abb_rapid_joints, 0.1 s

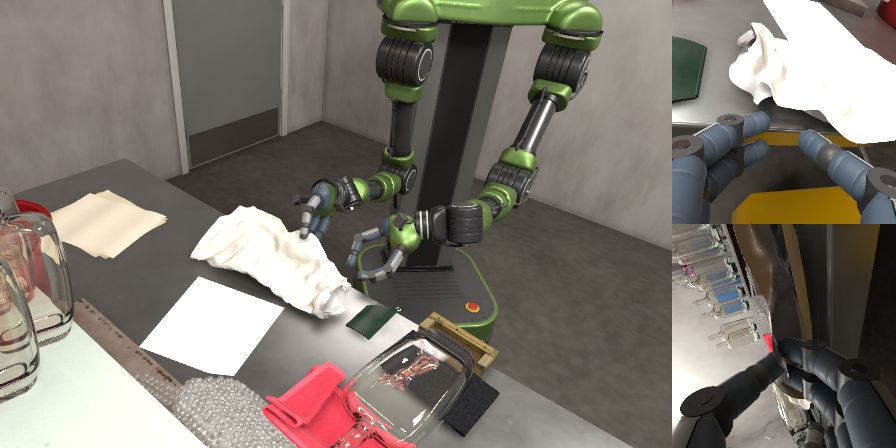R joints 39 -17 127 135 -8 58, 491 -496 806, 88 -42 -24, -13 26 -96, 0, tips 0 -6 146, 12 4 147, -12 4 148. L joints -40 43 63 70 -69 55, 584 -392 789, 36 -79 -50, -80 -54 27, 20, tips 0 19 145, 12 -19 147, -12 -18 146. Torso joints 335. Camera 1350 -570 1403, -83 13 -55, 11 99 7
T_ROB_R: MoveAbsJ [38.7,-17.0,127.4,135.3,-7.9,58.0], vmax, fine, tool0;
T_ROB_R: g_MoveTo 0.0;
T_ROB_R: Set_thumb [0.0,-6.0,146.3];
T_ROB_R: Set_index [11.5,4.2,147.3];
T_ROB_R: Set_middle [-11.5,3.8,147.7];
T_ROB_L: MoveAbsJ [-39.8,42.6,63.0,70.3,-69.1,54.7], vmax, fine, tool0;
T_ROB_L: g_MoveTo 20.4;
T_ROB_L: Set_thumb [0.0,19.3,145.0];
T_ROB_L: Set_index [11.5,-18.5,146.7];
T_ROB_L: Set_middle [-11.5,-17.8,146.3];
Set_torso [335.4];

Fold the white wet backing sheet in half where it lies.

T_ROB_R: MoveAbsJ [39.2,-17.0,127.1,130.7,-9.4,61.6], vmax, fine, tool0;
T_ROB_R: g_MoveTo 0.5;
T_ROB_R: Set_thumb [0.0,6.9,140.2];
T_ROB_R: Set_index [11.5,-5.2,142.8];
T_ROB_R: Set_middle [-11.5,-7.2,142.4];
T_ROB_L: MoveAbsJ [-39.8,42.6,63.0,70.3,-69.1,54.6], vmax, fine, tool0;
T_ROB_L: g_MoveTo 20.5;
T_ROB_L: Set_thumb [0.0,19.4,145.0];
T_ROB_L: Set_middle [-11.5,-17.7,146.4];
